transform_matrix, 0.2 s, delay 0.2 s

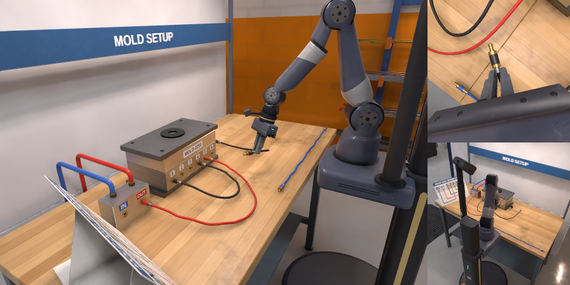R 406 161 109, 19 26 -95, 80 -59 0, 9. Base. Camera -2 1139 588, 49 -78 -39, -85 -52 -3
matrix: 0.564 0.804 0.190 0.406 0.761 -0.595 0.260 0.161 0.322 -0.002 -0.947 0.109; gripper: 0.009
base: 0.000 0.000 0.000

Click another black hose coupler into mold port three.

matrix: 0.758 0.600 0.257 0.428 0.567 -0.800 0.196 0.199 0.323 -0.003 -0.946 0.112; gripper: 0.000
